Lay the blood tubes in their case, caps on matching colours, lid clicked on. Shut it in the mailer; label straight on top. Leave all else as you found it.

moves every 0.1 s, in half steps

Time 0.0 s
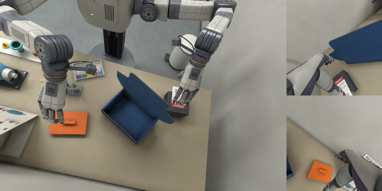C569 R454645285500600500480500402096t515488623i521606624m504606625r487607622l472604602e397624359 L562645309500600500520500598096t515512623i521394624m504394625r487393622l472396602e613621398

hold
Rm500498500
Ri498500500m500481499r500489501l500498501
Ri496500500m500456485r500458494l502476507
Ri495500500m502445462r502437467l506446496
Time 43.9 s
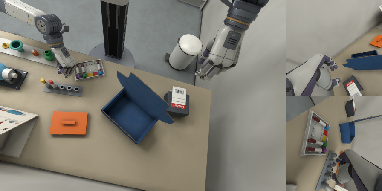C569 R434684333461578451588515454010t515529625i515565626m506543574r490540566l479539559e358642403 L562598309500600500520500598030t515476624i524431625m507430625r490460566l479461560e613574398

R486512485458514505500
R484512486460512505500
R485512488460512505500
R487510489466510504500
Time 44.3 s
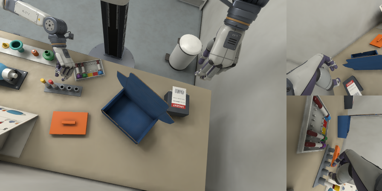C569 R431686330455562436583503444010t515529625i515565626m506543574r490540566l479539559e359649412 L562598309500600500520500598030t515476624i524431625m507430625r490460566l479461560e613574398

R493506493478506502500
hold
hold
hold
hold
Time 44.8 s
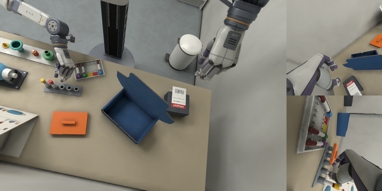C569 R430686329453558433582500443010t515529625i515565626m506543574r490540566l479539559e360652415 L562598309500600500520500598030t515476624i524431625m507430625r490460566l479461560e613574398

R491504489
R483506476
R476510468
R478510468498500500500
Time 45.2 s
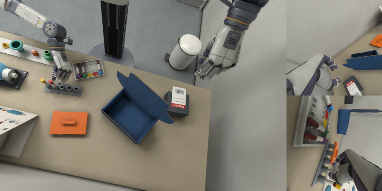C569 R427687325453558433582500443010t515529625i515565626m506543574r490540566l479539559e360651414 L562598309500600500520500598030t515476624i524431625m507430625r490460566l479461560e613574398

R481510474
R485506478e495490491
R490502487
hold
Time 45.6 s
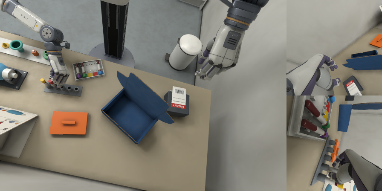C569 R424689321453557433582500443010t515529625i515565626m506543574r490540566l479539559e359649412 L562598309500600500520500598030t515476624i524431625m507430625r490460566l479461560e613574398

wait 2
Rt500506500i500495500
hold
Rt500506500i501494500
Rt500506500i501494500
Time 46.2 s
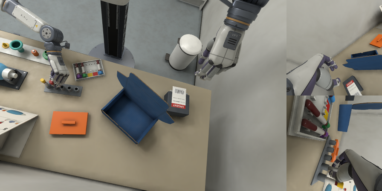C569 R424688321453557433582500443003t515534625i515560626m506543574r490540566l479539559e359649413 L562598309500600500520500598030t515476624i524431625m507430625r490460566l479461560e613574398

Rt500502499i500498499
Rt501507498i501494498m500500499r500500499l500500499
Rt501510496i501491496m500500497r500500497l501500497
hold
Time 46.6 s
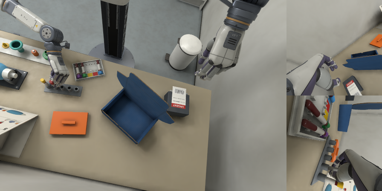C569 R424688321453557433582500443001t515535625i516559625m506544573r490540565l479539558e359649413 L562598309500600500520500598030t515476624i524431625m507430625r490460566l479461560e613574398

Rt501510497i501491497m500500497r500500497l501501497
Rm500500497r500500497l501500497
Rt501508498i501492498m500500497l500500498
Rt501505499i501495499m500500497r500500497l500500498
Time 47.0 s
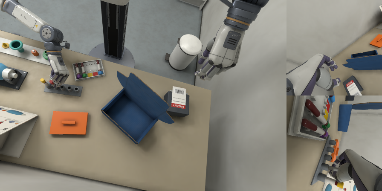C569 R424688321453557433582500443000t515536624i516559625m506544569r490540561l479539555e359649413 L562598309500600500520500598030t515476624i524431625m507430625r490460566l479461560e613574398

Rm500500497r500501498l500501499
R500496500m500500499
R500478500r500501500
R500456500
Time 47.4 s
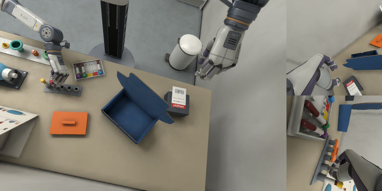C569 R424687321453557433582500443001t515535625i516559626m506544567r490541559l479540554e359649412 L562598309500600500520500598030t515476624i524431625m507430625r490460566l479461560e613574398

R500446500
R504452504502498500500
R518464520506496499500
R534472536512494499500
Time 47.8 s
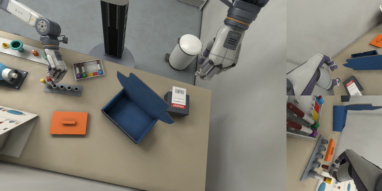C569 R425678322454558433583500444001t515535625i516559626m506544567r490541560l479540554e357645410 L562598309500600500520500598030t515476624i524431625m507430625r490460566l479461560e613574398

R543486541524490497500
R544496535532486494500
R541504528538484494500
R543506525540484494500
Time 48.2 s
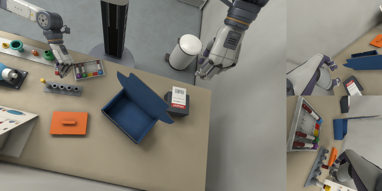C569 R434677330461571441587508452001t515535625i516559626m506544567r490541560l479540554e358643405 L562598309500600500520500598030t515476624i524431625m507430625r490460566l479461560e613574398

R541506526540484494500
R543506525540484494500t501507498i501493498
R541506526540484494500t501508498i501492498m500500499r499501499
R543506525540482493500t501509497i501491497m500500498l500501499
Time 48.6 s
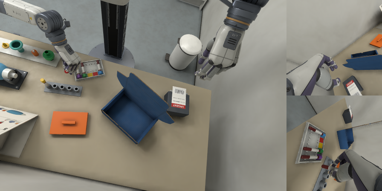C569 R442679336469586458592516465001t515536625i516559626m506544567r490541559l479540554e361640397 L562598309500600500520500598030t515476624i524431625m507430625r490460566l479461560e613574398

R541508526539482492500m500501498r500501498e519486458
R543508523539482492500i501491497m500501498r500501498l500501498
R541508524540484494500i501492497
R539508524538484494500t500506498i501495498
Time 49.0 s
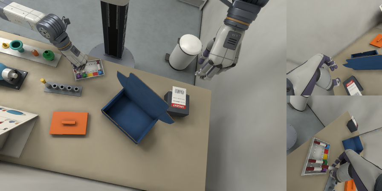C569 R451681341477595479596519481001t515536624i516558626m506545565r490542557l478541552e365638388 L562598309500600500520500598030t515476624i524431625m507430625r490460566l479461560e613574398

R536510520538484494500t500505499i501495499m500499501r500500501l500499501
R532512516540484494500m500499502r500499502l500499502
R530514515540484493500m500499503
R528514513540482494500r500500502l501500502
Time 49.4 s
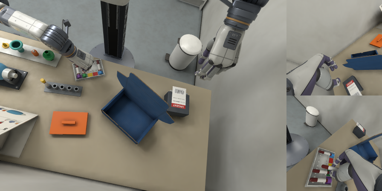C569 R457683346482598503598519497001t515536625i516559626m506544566r490541559l478540553e372639382 L562598309500600500520500598030t515476624i524431625m507430625r490460566l479461560e613574398

R523516511537482492500
R521516510538484494500
R519518508540484494500
R517518506540484494500
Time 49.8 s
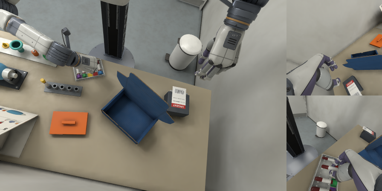C569 R462686349484595526598513513001t515535625i516559626m506544568r490542560l479541555e380642377 L562598309500600500520500598030t515476624i524431625m507430625r490460566l479461560e613574398

R517520504538484494500
R517520506538484494500i501494498
R517520506536484494500t501506498i501493497
R513518507532486494500i501494498
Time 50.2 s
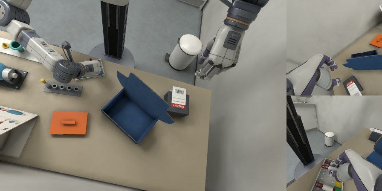C569 R465690351484586548597504526001t515535625i516559626m506544568r490542560l479541555e391645373 L562598309500600500520500598030t515476624i524431625m507430625r490460566l479461560e613574398

R508512503520490498500t500505498
Rt500505499i500495499
R500500500
hold
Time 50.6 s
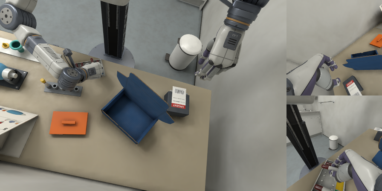C569 R466691352482582555595500530001t515535625i516559626m506544568r490542560l479541555e395646372 L562598309500600500520500598030t515476624i524431625m507430625r490460566l479461560e613574398

hold
hold
R500510500494502497500
R500520500489504495500
